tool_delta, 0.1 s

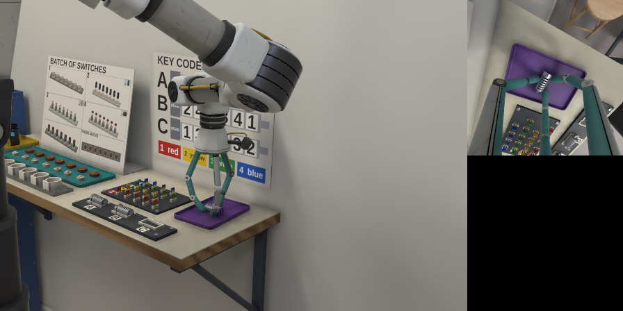R -39 508 1261, 0 100 0, -70 0 -72, 28, tips 0 -21 200, 18 11 199, -17 10 200. Camera 524, 1 28 96, 100 -3 0

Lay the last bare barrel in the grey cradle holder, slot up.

R500500500500500500493t500500500i497497500m504497500
